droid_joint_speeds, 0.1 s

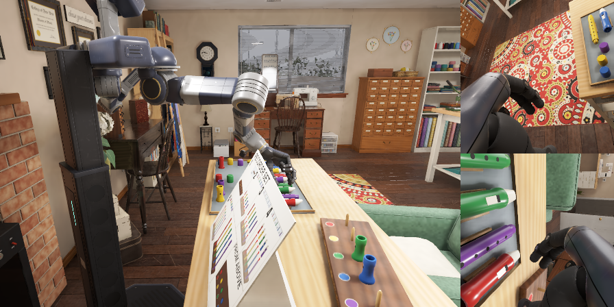R joints 65 85 -126 101 28 -81 65, 414 -466 98, -31 -62 -72, 93 -36 -9, 48, tips 15 15 124, 24 78 126, 6 78 126, -10 41 66, -21 39 60. L joints 64 71 -52 115 73 -97 17, 442 250 331, 0 0 -100, -94 34 0, 49, tips 15 -15 124, 24 -79 125, 6 -79 125, -10 -40 66, -22 -39 59. Torso joints 676. Base. Camera -403 -1007 496, 68 68 -29, 71 -71 -1

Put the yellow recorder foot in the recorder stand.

[-0.19, 0.11, -0.02, 0.23, 0.33, 0.15, -0.72, 0.50, 0.000, 0.000, 0.000, 0.000, 0.000, 0.000, 0.000, 0.000, 0.000, 0.000, 0.000, 0.000, 0.000, 0.000, 0.000, 0.01, -0.04, -0.03, 0.02, -0.03, 0.02, -0.01, 0.48, 0.000, 0.000, 0.000, 0.000, 0.000, 0.000, 0.000, 0.000, 0.000, 0.000, 0.000, 0.000, 0.000, 0.000, 0.000, 0.013, 0.000, 0.000, 0.00]
